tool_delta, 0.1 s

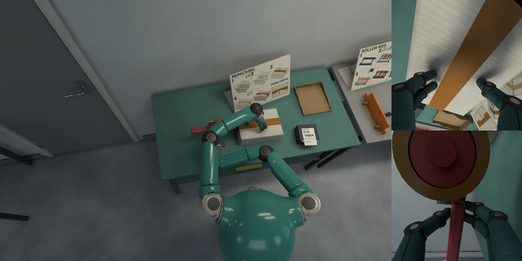R 36 1456 628, -12 1 99, 4 100 0, 16, tips 0 -16 145, 12 19 148, -12 15 146. L 348 1472 672, 25 96 10, -52 4 85, 71, tips 0 44 146, 12 -44 147, -12 -43 146. Base. Camera 1595, -3 92 39, 100 3 0

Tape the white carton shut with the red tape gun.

R504499502500501498485t500523489i500475489m500483493 L502500506501501500498t500499500i500502501m500500500 B500500500
